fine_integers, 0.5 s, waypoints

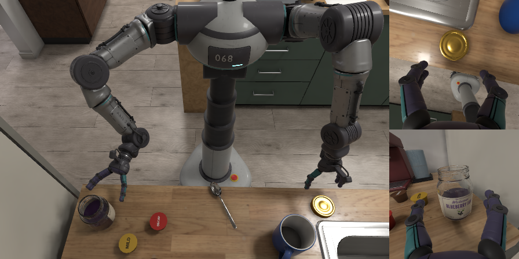R 428 -320 976, 95 -32 -5, -32 -95 0, 83, tips 0 -49 96, 8 48 97, -8 48 97. L 394 251 971, 31 6 -95, 15 -99 -1, 74, tips 0 43 96, 8 -42 97, -8 -42 97. Camera 676 -61 1629, -57 -4 -82, -3 100 -3
42831,-31951,97585,21021,-3441,19950,8320,0,-4885,9615,760,4782,9676,-760,4780,9667,39356,25084,97085,-30615,-2251,-4922,7367,0,4307,9569,760,-4168,9687,-760,-4211,9655

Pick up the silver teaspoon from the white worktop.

42841,-31968,97570,21025,-3441,19950,8320,0,-4876,9619,760,4877,9691,-760,4792,9659,40013,19651,97882,-28485,6728,-6630,4188,0,2927,9572,760,-2251,9688,-760,-2218,9655
